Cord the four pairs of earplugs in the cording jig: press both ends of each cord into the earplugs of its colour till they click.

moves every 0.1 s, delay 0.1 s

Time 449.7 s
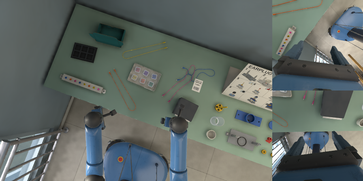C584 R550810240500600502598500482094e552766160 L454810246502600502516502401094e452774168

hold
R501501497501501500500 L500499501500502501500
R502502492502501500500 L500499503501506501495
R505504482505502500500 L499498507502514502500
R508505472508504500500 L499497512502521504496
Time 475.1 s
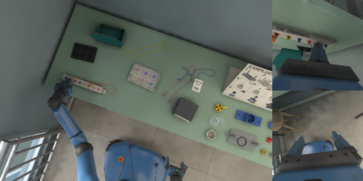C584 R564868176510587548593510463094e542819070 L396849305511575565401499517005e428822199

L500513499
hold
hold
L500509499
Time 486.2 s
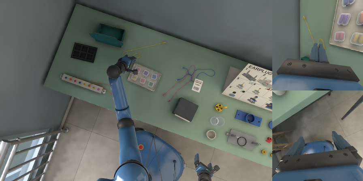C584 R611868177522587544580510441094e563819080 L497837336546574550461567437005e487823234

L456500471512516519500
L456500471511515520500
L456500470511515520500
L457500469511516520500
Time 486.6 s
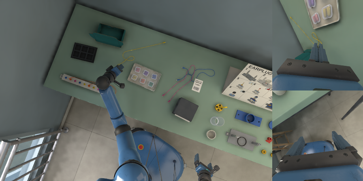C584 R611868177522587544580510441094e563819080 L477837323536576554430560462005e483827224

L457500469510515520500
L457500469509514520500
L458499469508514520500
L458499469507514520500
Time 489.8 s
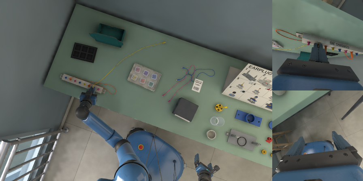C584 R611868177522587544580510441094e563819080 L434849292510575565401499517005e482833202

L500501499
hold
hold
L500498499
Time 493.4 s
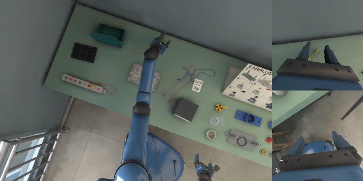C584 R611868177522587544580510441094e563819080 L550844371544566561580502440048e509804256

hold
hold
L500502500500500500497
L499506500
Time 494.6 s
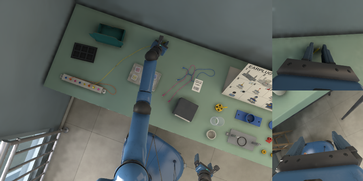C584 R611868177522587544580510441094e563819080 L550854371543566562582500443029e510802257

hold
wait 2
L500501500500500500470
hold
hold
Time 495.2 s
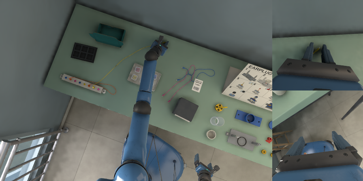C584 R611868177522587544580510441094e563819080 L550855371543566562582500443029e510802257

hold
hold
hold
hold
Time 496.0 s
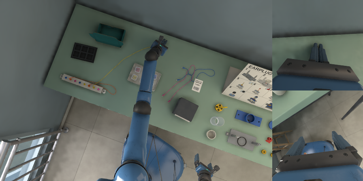C584 R611868177522587544580510441094e563819080 L550855371543566562582500443005e510802257

L487479496504506505500
L477476490507511510500
L468476485510514514500
L461479480512517517500
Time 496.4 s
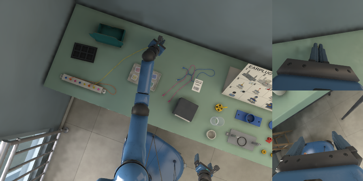C584 R611868177522587544580510441094e563819080 L544846369543566562575511435005e507807253

L458483477513518519500
L456486476514518520500
L454489475514518521500
L454492476513518521500
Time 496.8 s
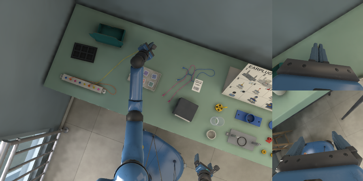C584 R611868177522587544580510441094e563819080 L526838359541565564549543425005e499817243

L453495477512518521500
L452496477511519522500
L452497477510519522500
L451497478509518522500
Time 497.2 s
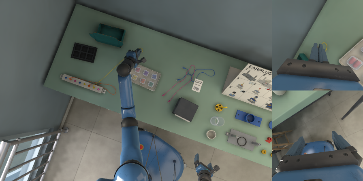C584 R611868177522587544580510441094e563819080 L505835349538565566510568427005e492822235

L451497478509518522500
L452497477508518522500
L452498477507517522500
L452497477507516521500
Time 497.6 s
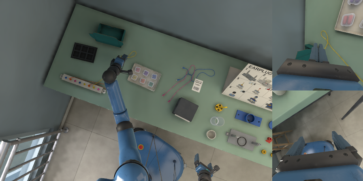C584 R611868177522587544580510441094e563819080 L483834339534568565467573440005e485825230

L453497476507516521500
L453498476506516521500
L453497475506516521500
L454497474506516522500
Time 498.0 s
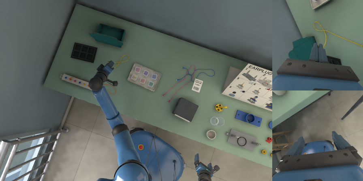C584 R611868177522587544580510441094e563819080 L462833328527571565432562460005e479825225

L455498473506516522500
L455499471505516521500
L456501470504517521500
L458504469503517521500
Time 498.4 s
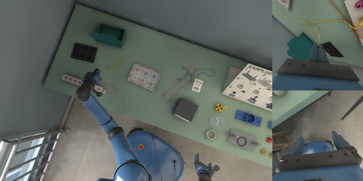C584 R611868177522587544580510441094e563819080 L442832316520573566409539485005e473826220

L460507468502516520500
L466511470502513518500
L473515475501511514500
L482517483501508510500
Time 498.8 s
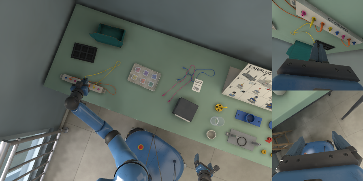C584 R611868177522587544580510441094e563819080 L424835302514575565401510509005e469827215

L490516490500504506500
L496512496
L500508499
L501504500500500500500
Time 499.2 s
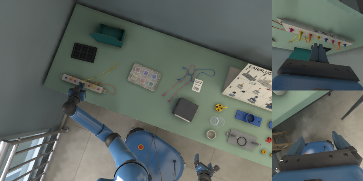C584 R611868177522587544580510441094e563819080 L419842297511576565401500517005e469828212

hold
hold
hold
L500503500
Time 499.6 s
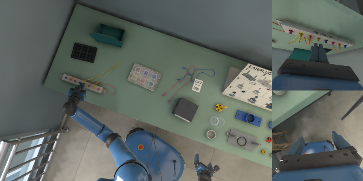C584 R611868177522587544580510441094e563819080 L419843297511576565401500517005e470828211

L499506500
L499507500
L500507500
L500507500
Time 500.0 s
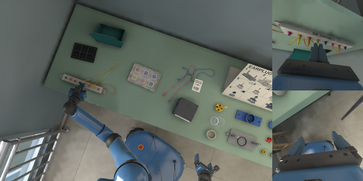C584 R611868177522587544580510441094e563819080 L419845297511576565401500517005e470828211

L500507500
L500505500
L500504500
hold
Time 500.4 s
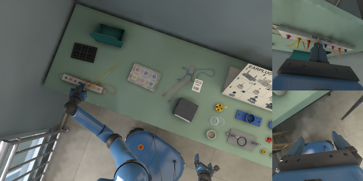C584 R611868177522587544580510441094e563819080 L419848297511576565401500517005e471829210

hold
hold
L500502500
L500504500
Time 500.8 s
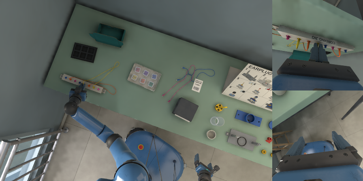C584 R611868177522587544580510441094e563819080 L419848297511575565401500517005e471829210

L500506499
L500508499
L500510498
L500510498
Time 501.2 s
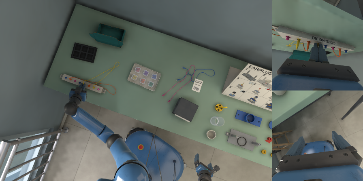C584 R611868177522587544580510441094e563819080 L419849297511574566401499517005e471829210

L500510498
hold
hold
L500508498
L500506499
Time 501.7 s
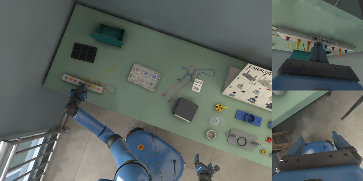C584 R611868177522587544580510441094e563819080 L419849297511574567401499517005e471829210

L500503499
L500501500498500500516
hold
hold
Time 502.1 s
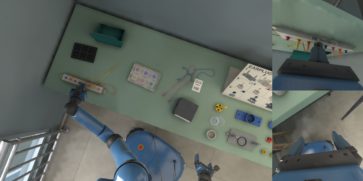C584 R611868177522587544580510441094e563819080 L419849297511575565401500517005e471829210

hold
L500501499499500500500
hold
hold
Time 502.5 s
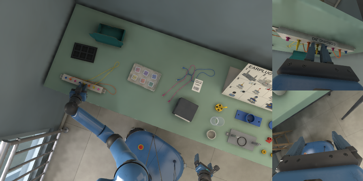C584 R611868177522587544580510441094e563819080 L419850297511575565401500517021e471829210

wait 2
L500499500
L500498501
L500497501
L500497500
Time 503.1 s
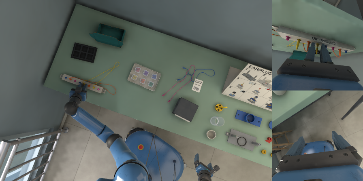C584 R611868177522587544580510441094e563819080 L419849297511575565401500517021e471829210

hold
hold
L500500500500500500479
hold
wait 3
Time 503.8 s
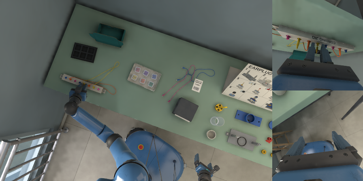C584 R611868177522587544580510441094e563819080 L419848297511575565401500517021e471829210

hold
hold
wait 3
L500502500
L500504499
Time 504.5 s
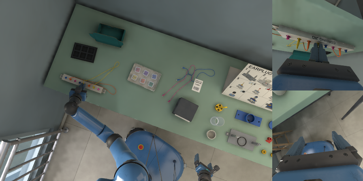C584 R611868177522587544580510441094e563819080 L419848297511575565401500517005e471829210

L500507499
L500510499
L500512499
L500514499
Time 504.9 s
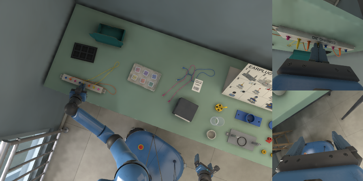C584 R611868177522587544580510441094e563819080 L419848297511574567401499517005e471829210

hold
L500514499
hold
hold
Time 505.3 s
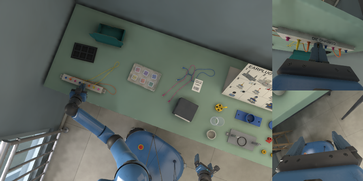C584 R611868177522587544580510441094e563819080 L419849297511573567401499517005e472829209

L500509499
L500507500
L500504500
L500502500497500500516
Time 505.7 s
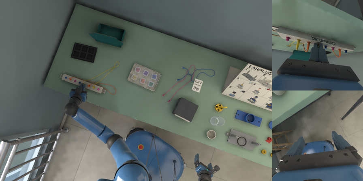C584 R611868177522587544580510441094e563819080 L419849297511574566401499517005e471829209

L500501500
hold
hold
hold
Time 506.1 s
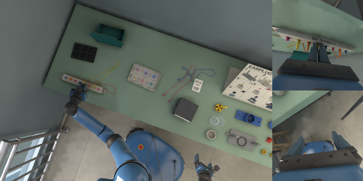C584 R611868177522587544580510441094e563819080 L419849297511575565401500517011e471829210

hold
hold
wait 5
L500498498
L500495497
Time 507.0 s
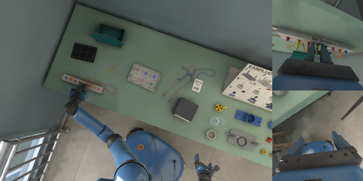C584 R611868177522587544580510441094e563819080 L419849297511576564401500517021e471829210

L500488497
L502481498500501500503
L508476502500503502500
L516473508499505505505
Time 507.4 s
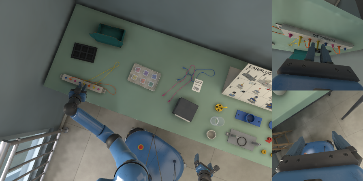C584 R611868177522587544580510441094e563819080 L419844296511576564402499517021e470828210

L526474515497507508500
L534477520497509509508
L540481523496510510500
L542485522496511511503
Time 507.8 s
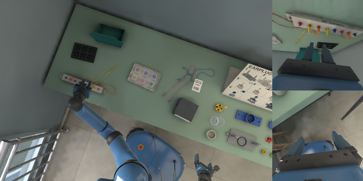C584 R611868177522587544580510441094e563819080 L430833302509579561404490528029e472827215

L545489521495511512500
L546494520494511512503
L547498519493511512500
L548502517493511512503
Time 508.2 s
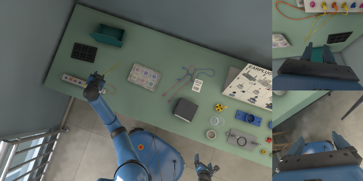C584 R611868177522587544580510441094e563819080 L450828311504584553414476544035e478826223

L548504515493512512500
L548505513492512512503
L549506511493512512500
L550506510493512512504
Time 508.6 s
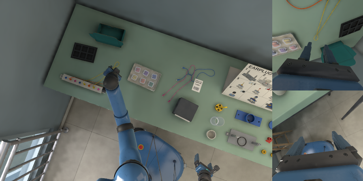C584 R611868177522587544580510441094e563819080 L471830318496590543429467562041e488825230

L550505508493512512500
L551505506493512511500
L550506505493512511500
L550506505493512511504
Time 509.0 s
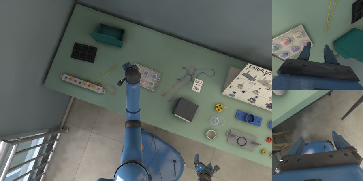C584 R611868177522587544580510441094e563819080 L493833321486593535448463577045e499823234

L550506503493512512500
L550506501493512513500
L550507499492512513500
L550507498492512513500
